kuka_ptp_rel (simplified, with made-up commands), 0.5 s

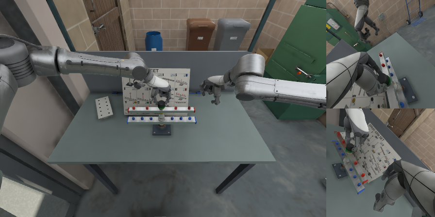R joints 63 73 -65 126 59 -57 48, 619 -221 244, 1 0 -100, 89 46 1, 28, tips 15 20 122, 17 82 123, 6 47 80, -11 43 71. L joints 90 46 -90 102 103 -38 -13, 634 0 211, 0 1 -100, -15 99 1, 16, tips 15 -27 134, 17 -71 135, 7 -47 70, -11 -44 62. Torso joints 780. Base. Head -1 45. Camera 137 -1 661, 71 -1 -71, -1 -100 0

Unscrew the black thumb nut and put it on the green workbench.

R: PTP_REL {A1 -0.02, A2 0.09, A3 0.03, A4 0.17, A5 -0.07, A6 -0.03, A7 0.10}
R: GRIP(28.5)
L: PTP_REL {A1 0.12, A2 0.96, A3 -6.52, A4 10.19, A5 -46.62, A6 -6.67, A7 71.51}
L: GRIP(1.1)
L: SET_middle({middle_x 0.0, middle_y -0.5, middle_z -1.0})
L: SET_ring({ring_x 0.0, ring_y -1.5, ring_z -0.9})
